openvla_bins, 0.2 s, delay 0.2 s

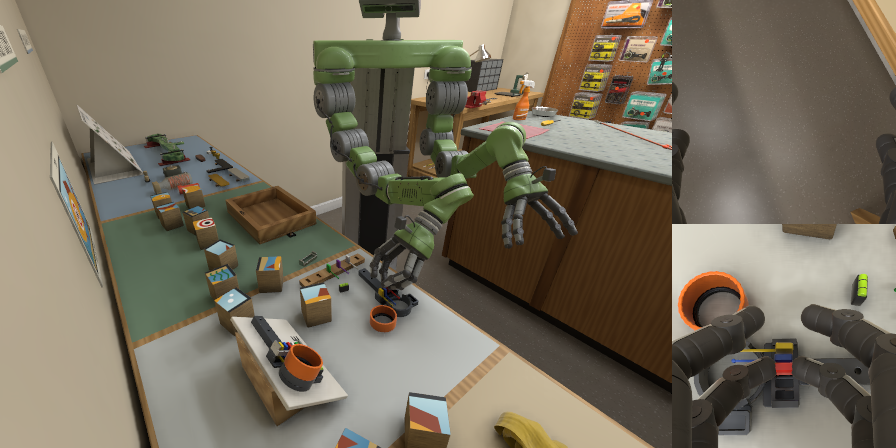R 113 129 761, -60 80 3, -52 -43 74, 22, tips 18 -19 147, 18 19 147, -18 12 144, -18 -13 144. L 476 29 765, 19 95 -24, -96 14 -23, 126, tips 18 74 147, 18 -74 147, -18 -74 147, -18 74 147. Base. Camera 1430, 0 -87 -50

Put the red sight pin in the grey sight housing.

128 131 130 128 128 128 45 128 128 128 128 128 128 128 128 128 128 128 128 128 128 128 128 128 128 255 128 128 128 128 128 128 128 128 128 128 128 128 128 128 128
